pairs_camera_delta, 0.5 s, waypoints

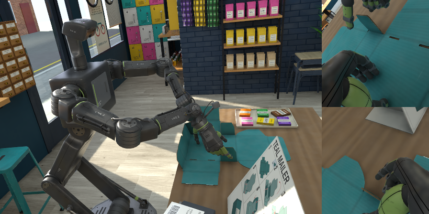R 284 176 1099, 69 46 55, 10 70 -71, 49, tips 15 2 125, 15 89 125, 6 44 74, -10 40 66, -22 39 60. L 207 178 1254, 13 91 40, -75 -17 63, 47, tips 15 -16 124, 21 -78 125, 4 -78 125, -12 -78 122, -28 -80 109. Base. Camera 1523, -12 -91 -40

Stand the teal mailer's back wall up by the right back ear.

R: position x=+5 y=+5 z=+2 rotation rx=-0.2 ry=+0.2 rz=-1.5 grip=-11 thumb thumb_x=+0 thumb_y=+8 thumb_z=+0 index index_x=+0 index_y=-8 index_z=+0 middle middle_x=+0 middle_y=+0 middle_z=+0 ring ring_x=-1 ring_y=+0 ring_z=+0 little little_x=+0 little_y=+0 little_z=+0 | L: position x=+1 y=+15 z=+8 rotation rx=-0.1 ry=+0.0 rz=-0.5 grip=-15 thumb thumb_x=+4 thumb_y=-10 thumb_z=+0 index index_x=+1 index_y=+0 index_z=+1 middle middle_x=+0 middle_y=+1 middle_z=+0 ring ring_x=+0 ring_y=+1 ring_z=+0 little little_x=+0 little_y=+0 little_z=+0 | base forward=+0 left=+0 turn_left=+0.0
